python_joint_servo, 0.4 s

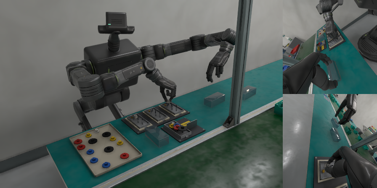R joints 115 12 -86 113 71 -66 48, 432 127 46, 0 0 -100, 53 85 0, 0, tips 15 36 125, 16 57 126, 6 44 68, -10 41 60, -21 40 54. L joints 127 73 -90 86 128 -91 -62, 502 380 121, 0 0 -100, -17 99 0, 59, tips 15 -10 125, 24 -84 125, 6 -84 125, -10 -40 66, -21 -39 60. Torso joints 90. Base. Camera 1400 -604 661, -78 46 -43, 54 84 -7
right.servo_j([2.012, 0.209, -1.508, 1.964, 1.236, -1.146, 0.839])
right.gripper.move(0.000)
right.move_thumb(0.015, 0.036, 0.125)
right.move_index(0.016, 0.057, 0.126)
right.move_middle(0.006, 0.044, 0.068)
right.move_ring(-0.010, 0.041, 0.060)
right.move_little(-0.021, 0.040, 0.054)
left.servo_j([2.214, 1.277, -1.574, 1.497, 2.230, -1.581, -1.077])
left.gripper.move(0.059)
left.move_thumb(0.015, -0.010, 0.125)
left.move_index(0.024, -0.084, 0.125)
left.move_middle(0.006, -0.084, 0.125)
left.move_ring(-0.010, -0.040, 0.066)
left.move_little(-0.021, -0.039, 0.060)
torso.move(0.090)
base.move(0.000, 0.000, 0.000)

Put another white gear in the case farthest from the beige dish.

right.servo_j([2.002, 0.210, -1.515, 1.962, 1.225, -1.140, 0.836])
right.move_thumb(0.016, 0.043, 0.123)
right.move_index(0.017, 0.051, 0.124)
right.move_ring(-0.011, 0.042, 0.060)
left.gripper.move(0.060)
left.move_thumb(0.015, -0.009, 0.125)
